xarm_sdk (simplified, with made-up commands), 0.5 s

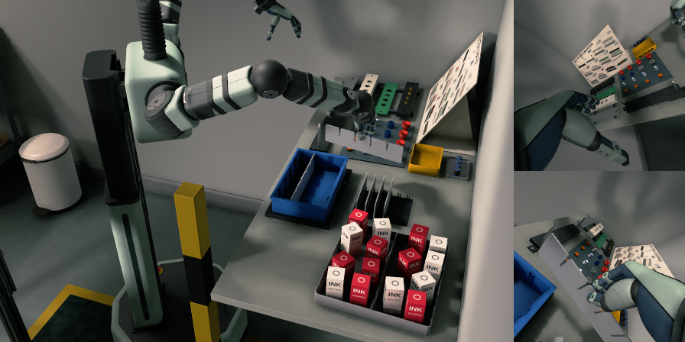R 627 -148 167, 3 8 -100, 56 82 8, 0, tips 12 33 104, 18 44 105, 4 44 104, -11 40 102. L 469 227 345, 0 0 -100, -100 0 0, 81, tips 13 10 103, 18 -89 104, 3 -89 105, -11 -90 102. Base. Camera 114 -1518 1076, 11 80 -58, 99 -16 -3
right.set_servo_cartesian([627.0, -148.4, 167.1, 175.3, -1.0, 145.9])
right.set_gripper_position(0)
right.move_thumb(12.1, 32.8, 104.4)
right.move_index(17.9, 43.9, 105.3)
right.move_middle(4.0, 43.5, 103.9)
right.move_ring(-10.7, 40.5, 102.3)
left.set_servo_cartesian([468.5, 226.8, 344.6, 179.9, 0.0, -90.0])
left.set_gripper_position(850)
left.move_thumb(12.6, 10.3, 103.3)
left.move_index(17.7, -89.0, 104.3)
left.move_middle(3.4, -89.5, 105.3)
left.move_ring(-10.6, -90.1, 102.1)
base.move(0.0, 0.0, 0.0)

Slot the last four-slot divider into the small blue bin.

right.set_servo_cartesian([589.0, -160.9, 166.7, 174.9, -1.7, 125.1])
right.move_thumb(11.0, 48.5, 97.8)
right.move_index(16.5, 33.2, 100.5)
right.move_middle(4.0, 42.2, 103.1)
right.move_ring(-9.9, 37.1, 100.7)
left.set_servo_cartesian([468.7, 227.1, 344.5, 179.9, 0.1, -90.0])
base.move(-0.1, 0.0, 0.0)
